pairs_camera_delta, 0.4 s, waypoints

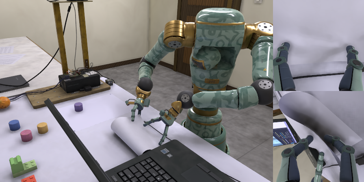R -9 116 878, -26 82 -50, 34 56 75, 16, tips 0 -13 96, 0 13 96. L 60 155 822, -69 72 7, -51 -56 65, 83, tips 0 50 96, 0 -49 97. Camera 500, 0 -91 -41

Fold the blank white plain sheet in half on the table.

R: position x=-38 y=-21 z=+19 rotation rx=+14.4 ry=+7.7 rz=+0.6 grip=+39 thumb thumb_x=+0 thumb_y=-24 thumb_z=+0 index index_x=+0 index_y=+24 index_z=+0 | L: position x=-1 y=+9 z=+5 rotation rx=-6.4 ry=+1.6 rz=-4.2 grip=-1 thumb thumb_x=+0 thumb_y=+0 thumb_z=+0 index index_x=+0 index_y=+1 index_z=+0
